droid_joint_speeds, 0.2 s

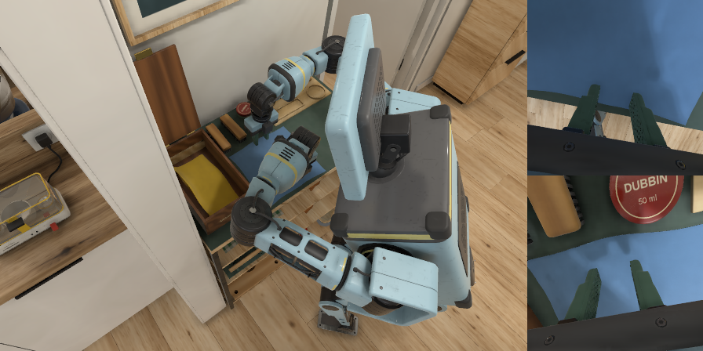R joints 122 52 -93 110 -90 87 -84, 492 -246 884, 1 2 -100, -62 -79 -2, 36. L joints 125 -7 -95 103 88 -82 72, 340 -127 882, 8 -5 -100, -61 -79 -1, 37. Torso joints 366. Base. Camera 270 528 1918, 14 -51 -85, -96 -27 0

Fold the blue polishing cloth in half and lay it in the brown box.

[-0.10, 0.01, -0.06, 0.03, -0.13, -0.07, 0.02, 0.67, -0.10, -0.02, -0.09, 0.00, -0.10, 0.07, 0.05, 0.67, 0.000, 0.000, 0.000, 0.00]
